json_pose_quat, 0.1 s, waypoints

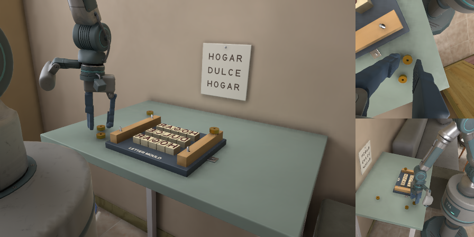R 397 -141 46, 0 7 -100, -2 100 7, 35. Base. Camera -348 -220 311, 92 -22 -32, -22 -97 2
{"arm": {"position": [0.397, -0.141, 0.046], "rotation": [0.002, 0.012, -0.999, -0.037], "gripper": 0.035}, "base": [0.000, 0.000, 0.000]}

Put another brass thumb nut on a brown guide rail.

{"arm": {"position": [0.397, -0.141, 0.031], "rotation": [0.002, 0.010, -0.999, -0.037], "gripper": 0.036}}
